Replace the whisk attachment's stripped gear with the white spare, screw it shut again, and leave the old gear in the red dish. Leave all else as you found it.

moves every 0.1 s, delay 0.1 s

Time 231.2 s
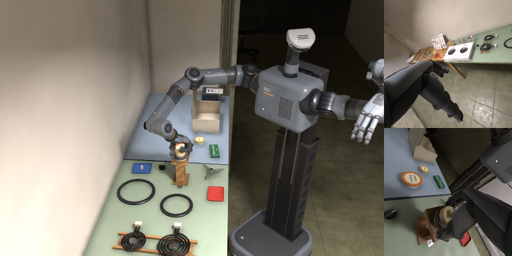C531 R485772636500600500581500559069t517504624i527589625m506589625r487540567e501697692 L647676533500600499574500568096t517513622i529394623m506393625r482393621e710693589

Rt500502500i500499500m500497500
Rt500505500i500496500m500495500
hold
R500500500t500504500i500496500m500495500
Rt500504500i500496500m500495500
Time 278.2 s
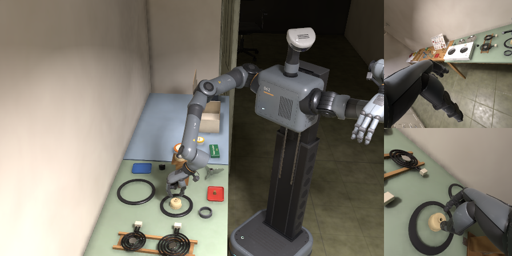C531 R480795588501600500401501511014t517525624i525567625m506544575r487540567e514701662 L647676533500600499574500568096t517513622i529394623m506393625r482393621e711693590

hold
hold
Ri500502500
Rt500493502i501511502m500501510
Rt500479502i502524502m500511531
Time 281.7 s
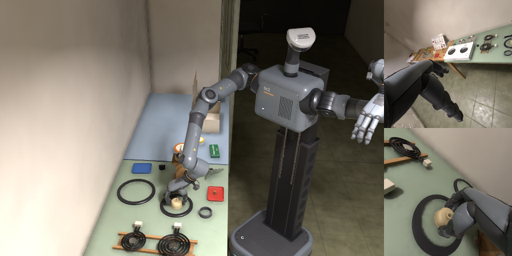C531 R481806589500600500401500511047t517513624i526577625m506575625r487541567e517710660 L647676533500600499574500568096t517513622i529394623m506393625r482393621e711693590

Rt500499500i499494500m500500499
Ri500497500
Rt500505499i500498499m500497499r500500499
Rt501511499i500497499m500495499r500500497
R500499500t501514499i500496499m500493499
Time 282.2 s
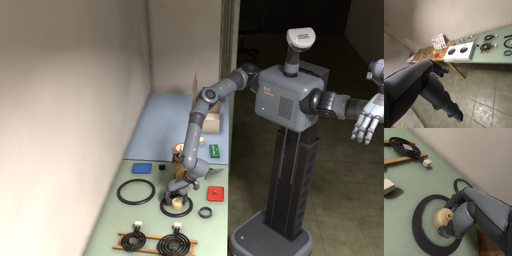C531 R481806589500600500401500511044t517513623i526574625m506573624r487541566e517710660 L647676533500600499574500568096t517513622i529394623m506393625r482393621e711693590

R500492501i500495499r500500497
R500484501i500494499r500500497
R500474502r500500497
R501466504r500500497
R501460508
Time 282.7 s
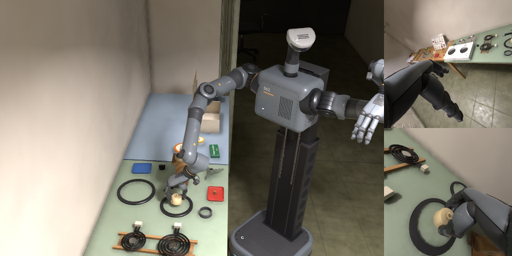C531 R481796590500600500401500511043t517514624i526574625m506573625r487541561e514701663 L647676533500600499574500568096t517513622i529394623m506393625r482393621e711693590

R502456513r500500497
R502455519
R502457524e492461526
R503460529r500501498e493464530
R504464533
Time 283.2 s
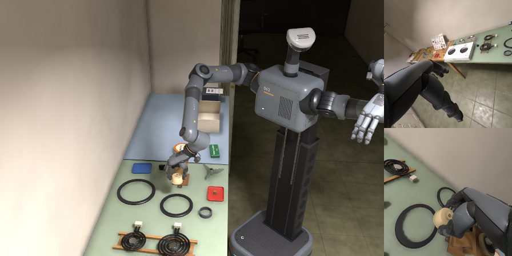C531 R481774599500600499401500511043t517514624i526574625m506573625r487541558e509685673 L647676533500600499574500568096t517513622i529394623m506393625r482393621e711693590

R504468536
R504471540r500501499
R505476542
R504480542
R504486539
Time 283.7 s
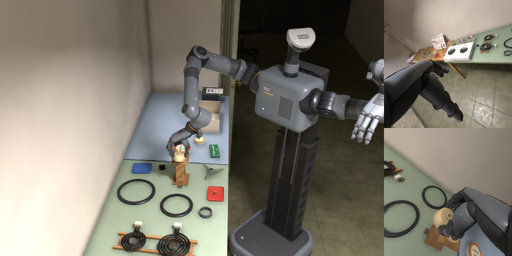C531 R484758620500600499401500511043t517514624i526574625m506573625r486542557e506671695 L647676533500600499574500568096t517513622i529394623m506393625r482393621e710693590

R504492534
R503498528
R502502522
R501506513
R500507504
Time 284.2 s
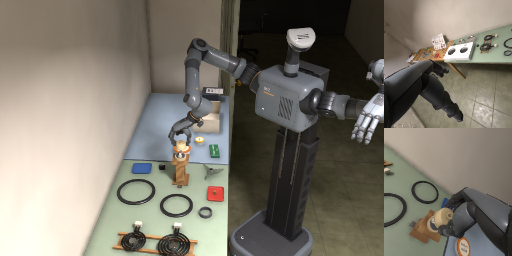C531 R485756636500600500401500511043t517514624i526574625m506573625r486542557e507668712 L647676533500600499574500568096t517513622i529394623m506393625r482393621e710693590

R500506501
hold
hold
R500500500
hold
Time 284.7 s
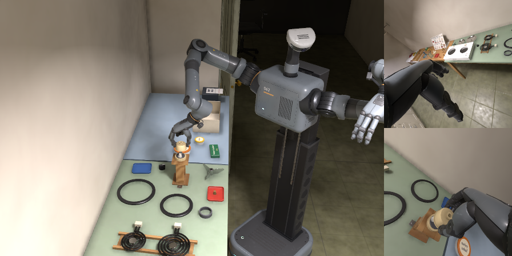C531 R485758636500600500401500511043t517514624i526574625m506573625r486542557e506669713 L647676533500600499574500568096t517513622i529394623m506393625r482393621e710693590

hold
hold
R500501500
R499503500
R499505500
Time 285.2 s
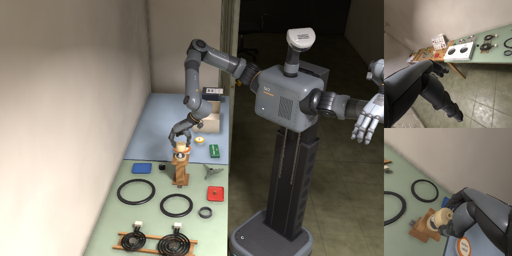C531 R485759636500600500401500511043t517514624i526574625m506573625r486542557e506669712 L647676533500600499574500568096t517513622i529394623m506393625r482393621e710693590

R498505500
R498505501
R499505501
R500506500
R500506500
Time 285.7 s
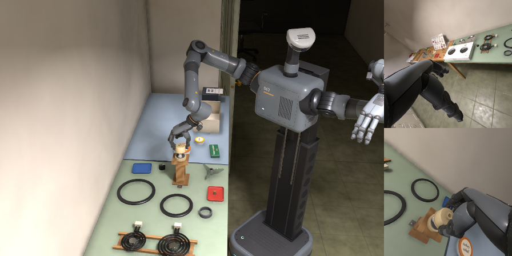C531 R485761636500600500401500511043t517514624i526574625m506573625r486542557e506670712 L647676533500600499574500568096t517513622i529394623m506393625r482393621e710693590

R500505500
R500505500m500493498r500501500
R500505501
R500505501
R500506500
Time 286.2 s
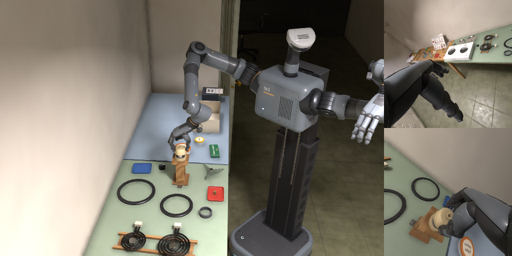C531 R485764636500600500401500511043t517514624i526574625m506573624r486543556e505671711 L647676533500600499574500568096t517513622i529394623m506393625r482393621e710693590

R500506500
R500505500
R500505500e500499496
R500505500
R500505500
